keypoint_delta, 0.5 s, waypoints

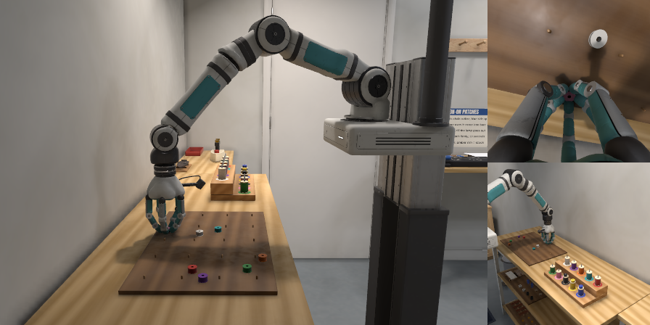R -214 366 1002, 0 100 0, -60 0 -80, 16, tips 0 -15 147, 14 -5 147, 10 14 147, -10 14 147, -14 -4 147. Base. Camera 396, 0 18 98, 100 -1 0

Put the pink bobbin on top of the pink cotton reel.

R538470581492500488510500513t500508496i489505494m493490494r508489494l509502495 B500500500
